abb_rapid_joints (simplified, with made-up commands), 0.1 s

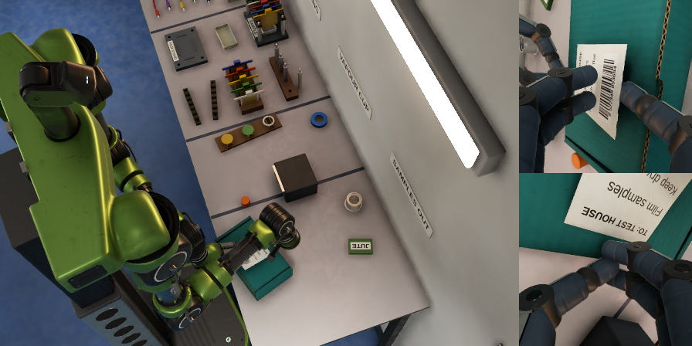R joints -15 -8 101 -11 -84 -110, 388 -93 940, -20 41 -89, -56 70 45, 0, tips 0 2 141, 12 6 145, -12 4 145. L joints -75 -14 104 -5 -75 71, 276 -105 959, 75 -20 -63, -66 -10 -75, 16, tips 0 18 145, 12 -15 147, -12 -14 147. Torso joints 825. Base. Camera 113 -737 2707, 18 43 -88, 89 -46 -5
T_ROB_R: MoveAbsJ [-15.3,-8.3,101.2,-10.6,-83.7,-109.8], v10, fine, tool0;
T_ROB_R: g_MoveTo 0.0;
T_ROB_R: Set_thumb [0.0,1.7,140.6];
T_ROB_R: Set_index [11.5,5.9,144.9];
T_ROB_R: Set_middle [-11.5,4.1,145.0];
T_ROB_L: MoveAbsJ [-74.6,-14.4,103.7,-5.3,-74.9,71.4], v10, fine, tool0;
T_ROB_L: g_MoveTo 15.6;
T_ROB_L: Set_thumb [0.0,18.1,145.3];
T_ROB_L: Set_index [11.5,-14.9,146.6];
T_ROB_L: Set_middle [-11.5,-14.4,146.6];
Set_torso [824.9];
Set_base [0.0,0.0,0.0];

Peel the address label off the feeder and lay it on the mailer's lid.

T_ROB_R: MoveAbsJ [-15.5,-8.7,100.4,-10.8,-82.1,-109.3], v40, fine, tool0;
T_ROB_R: Set_thumb [0.0,17.2,130.4];
T_ROB_R: Set_index [11.5,-14.4,136.1];
T_ROB_R: Set_middle [-11.5,-11.2,136.6];
T_ROB_L: MoveAbsJ [-74.0,-14.4,103.8,-5.2,-75.0,70.9], v30, fine, tool0;
T_ROB_L: g_MoveTo 16.0;
T_ROB_L: Set_thumb [0.0,17.8,145.3];
T_ROB_L: Set_index [11.5,-14.8,147.1];
T_ROB_L: Set_middle [-11.5,-14.2,146.7];
Set_torso [824.1];
Set_base [0.1,0.1,0.0];
